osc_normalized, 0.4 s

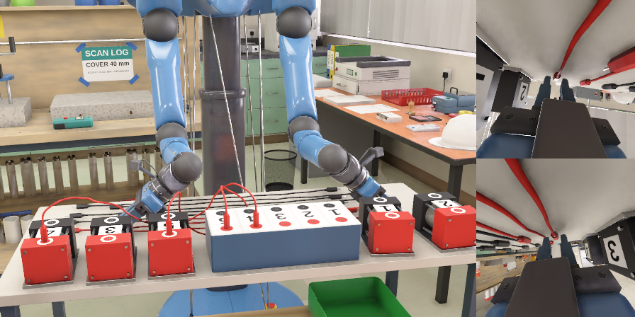R 565 -344 865, -1 -77 -64, 100 -1 0, 22. L 579 365 867, 1 77 -64, -100 1 0, 22. Base. Camera 1793 -228 1399, -95 14 -29, 15 99 -1

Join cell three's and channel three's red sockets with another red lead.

[0.002, -0.011, -0.041, 0.000, 0.000, 0.000, 0.54, 0.002, 0.011, -0.048, 0.000, 0.000, 0.000, 0.54, 0.000, 0.000, 0.000]
